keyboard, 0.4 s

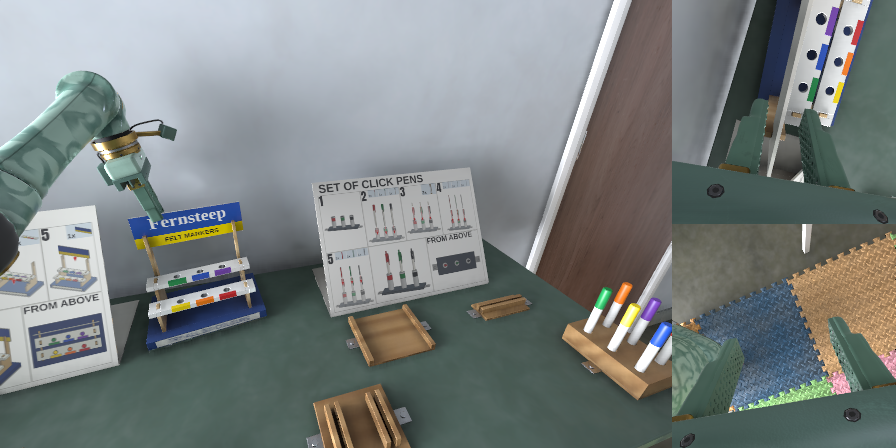R 525 317 -42, -4 91 42, 99 -1 11, 68. L -356 255 560, 18 98 9, 41 1 -91, 26. Base. Head 28 27. Camera 498, 0 45 89, 100 0 0

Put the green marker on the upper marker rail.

R> a1 r1 x32 L> d67 r24 s10 i1 q7 l2
